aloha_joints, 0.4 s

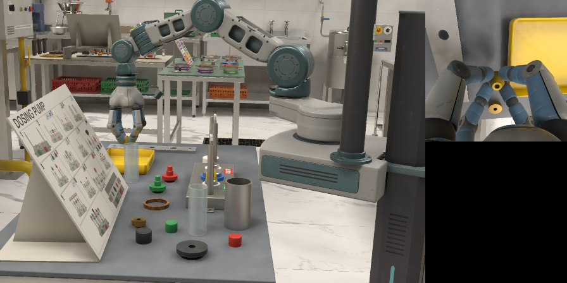R joints 33 -44 54 67 -8 62 -55, 671 31 57, -6 6 -100, 29 96 4, 19, tips 0 -18 157, 19 0 157, 0 20 157, -19 0 157. Torso joints 594. Base. Camera -407 1343 463, 49 -84 -24, -86 -51 3
[0.573, -0.767, 0.939, 1.163, -0.142, 1.082, -0.965, 0.12, 0.000, -0.018, 0.157, 0.019, 0.000, 0.157, 0.000, 0.020, 0.157, -0.019, 0.000, 0.157, 0.594, 0.000, 0.000, 0.000]

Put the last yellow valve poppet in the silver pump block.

[0.680, -1.024, 0.669, 1.514, -0.137, 0.995, -0.826, 0.03, 0.000, -0.011, 0.154, 0.007, 0.000, 0.152, 0.000, 0.010, 0.152, -0.006, 0.000, 0.152, 0.594, 0.000, 0.000, 0.000]
